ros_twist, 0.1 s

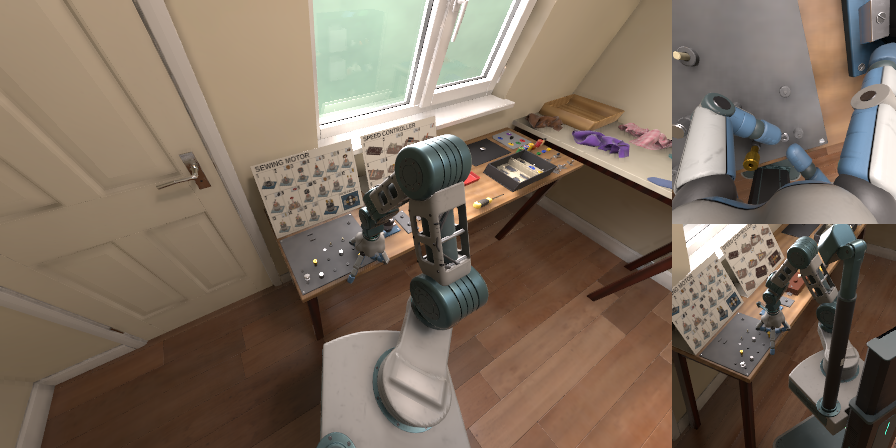R 480 32 739, 6 -5 -100, -60 -80 0, 16, tips 0 -17 128, 124 0 139, 0 17 127, -123 0 139. Base. Head -1 50. Camera 17 162 1495, 64 -1 -77, -1 -100 0

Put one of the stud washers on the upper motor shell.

twist: {linear: {x: 0.000, y: -0.002, z: -0.008}, angular: {x: 0.00, y: 0.00, z: 0.00}}
gripper: {position: 0.016}
thumb: {thumb_x: 0.000, thumb_y: 0.000, thumb_z: 0.000}
index: {index_x: 0.000, index_y: 0.000, index_z: 0.000}
middle: {middle_x: 0.000, middle_y: 0.000, middle_z: 0.000}
ring: {ring_x: 0.000, ring_y: 0.000, ring_z: 0.000}
cmd_vel: {linear: {x: 0.000, y: 0.000}, angular: {z: 0.00}}
head: {pan: 0.00, tilt: 0.00}
